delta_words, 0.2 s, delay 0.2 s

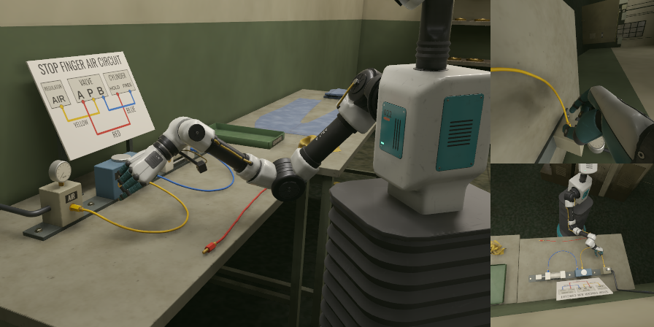R -298 458 1110, -69 71 15, -19 2 -98, 15, tips 15 26 124, 15 68 125, 7 43 74, -10 40 66, -21 39 60. Base. Camera 557, 1 31 95, 100 -3 0

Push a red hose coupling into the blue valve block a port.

R right 58 down 8 near 22 tipnear 1 ccw 18 tipleft 1t500500500i500499500m500500500r500500500l500500500 B500500500
